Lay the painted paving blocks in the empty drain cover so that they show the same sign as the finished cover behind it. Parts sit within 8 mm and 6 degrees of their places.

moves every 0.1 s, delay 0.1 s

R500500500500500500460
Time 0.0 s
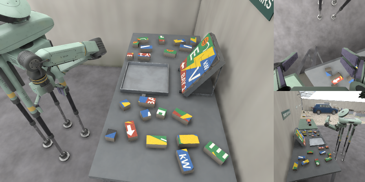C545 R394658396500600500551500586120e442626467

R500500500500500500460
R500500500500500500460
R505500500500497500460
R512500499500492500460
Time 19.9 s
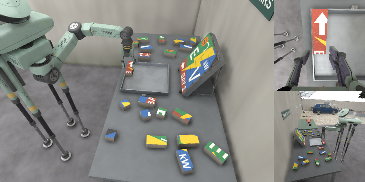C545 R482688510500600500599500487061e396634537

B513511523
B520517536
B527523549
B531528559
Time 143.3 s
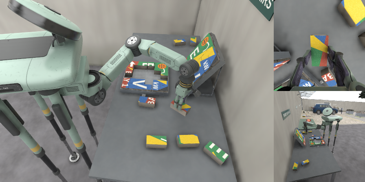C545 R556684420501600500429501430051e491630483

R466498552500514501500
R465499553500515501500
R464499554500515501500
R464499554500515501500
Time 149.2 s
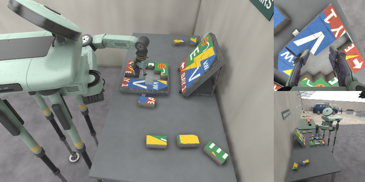C545 R505688477496600506442493581061e425641504

R515500440496536499500
R515501442496535499500
R513502447496532500500
R511503454497527500500
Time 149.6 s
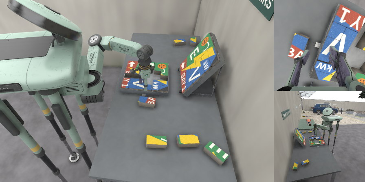C545 R510688452500600503490497599061e442642506

R508503465498521500500
R505503476498515500500
R503502487498508500500
R502501493
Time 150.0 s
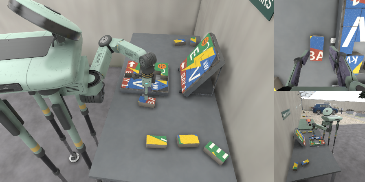C545 R513689439500600501518499598061e453643505

hold
R500500500500500500500
hold
hold
R501504500
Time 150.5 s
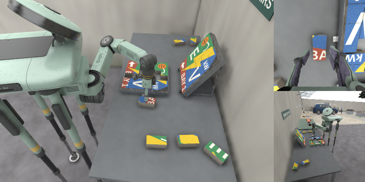C545 R513690438500600500519500598061e454643505

R501509501e498502501
R501517501e499505501
R500521501
R500519500
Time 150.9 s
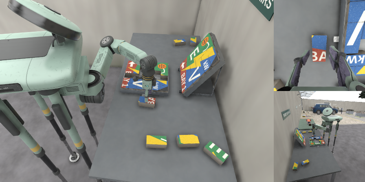C545 R513695438500600500519500598061e454646505

R500513500
R500506500
hold
hold
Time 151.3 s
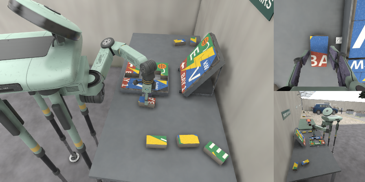C545 R513699438500600500519500598061e454647506

R500500500500500500482
hold
hold
hold
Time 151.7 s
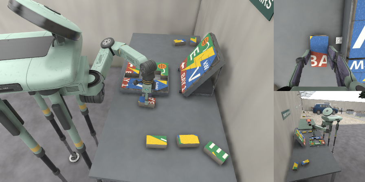C545 R513699438500600500519500598051e454647506

hold
hold
R500499500
R500494500
R500488500
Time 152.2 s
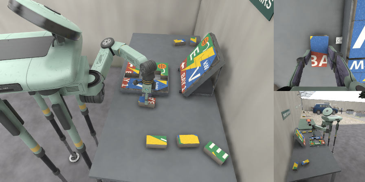C545 R513699438500600500519500598051e454647506

R500478500
R500470501
R499468503500495500500
R496472507500489500500
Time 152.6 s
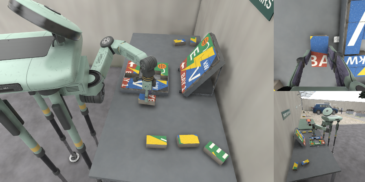C545 R513690438500600500518500598051e453642505

R494483514500478500500
R491491520500468500500e469485499
R489496525500461500500e462485498
R488498526500458500500e460486497
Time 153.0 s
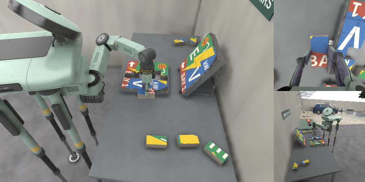C545 R510684445500600500483500599051e442637504

R488499527500457500500e461487495
R488499528500456500500e463486492
R487499527501457500500e465487491
R488498526501458500500e469491492
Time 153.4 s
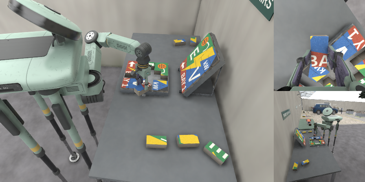C545 R506684456500600500428500569051e426631502

R488498527500458500500e474503496
R488498527500457500500e475502495
R487499527500456500500e474494490
R487499527501457500500e476497492
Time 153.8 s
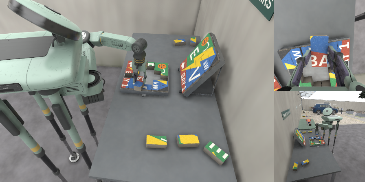C545 R501684468500600500401500514051e415631499

R488499526500458500500e480504495
R489499528500457500500e480500493
R488498528500456500500e481498491
R488498526501458500500e484504495
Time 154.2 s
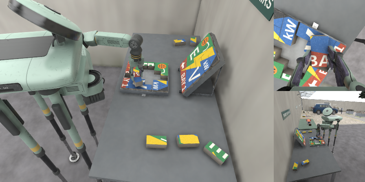C545 R495684481500600500415500448051e407631496

R487499526501457500500
R488499526500459500500e487502495
R489499524500462500500e488506497
R491501520500467500500e490504497
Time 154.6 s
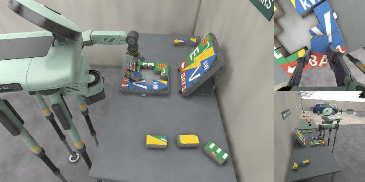C545 R491684490500600500453500412051e401633495

R493501515501475500500
R495500511501483500500
R498500506500490500500
R499500503
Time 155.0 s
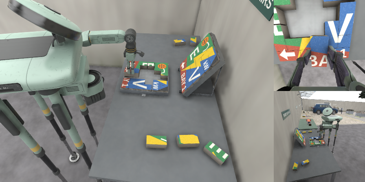C545 R489685496500600500485500401051e398632493

R500499501500499500500
hold
hold
R500503499500500500500
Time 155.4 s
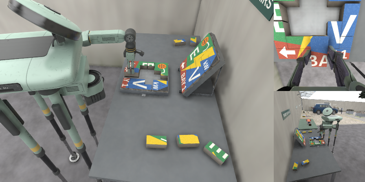C545 R489685497500600500487500401051e398632493

R500508499
R499513499
R500515500
R499517500
